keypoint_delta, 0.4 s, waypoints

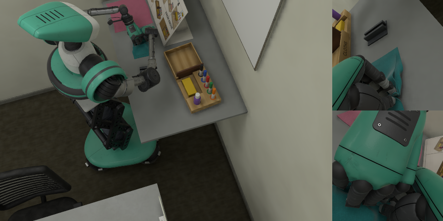R -188 1745 1247, 0 100 -2, -27 1 96, 0, tips 15 41 124, 21 55 125, 3 50 124, -13 48 122, -27 50 109. L -260 1743 1225, 9 100 3, -44 1 90, 0, tips 12 -38 124, 21 -50 126, 3 -51 126, -13 -49 122, -27 -49 109. Base. Camera 1761, -4 92 40, 100 4 0

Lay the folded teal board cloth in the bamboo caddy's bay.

R504482499503500500502501500t506539476i499478489m502490495r500500500l500500500 L500481502498500500499500501t508458476i497524487m503514492r500501499l500500500 B500500500
